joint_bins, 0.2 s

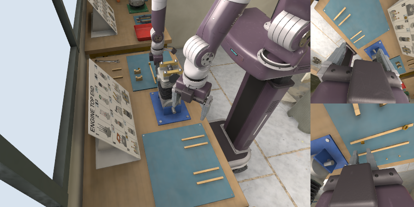R joints 4 52 33 91 0 5 1, 402 -215 70, 0 0 -100, -11 -99 0, 26. L joints 13 13 33 102 0 31 31, 398 268 282, 0 0 -100, 70 -72 0, 94. Torso joints 826. Base. Camera 587 657 787, -12 -65 -75, -98 21 -2

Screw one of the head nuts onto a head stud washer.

131 133 128 123 139 127 98 71 128 128 128 128 128 128 128 255 128 128 128 128
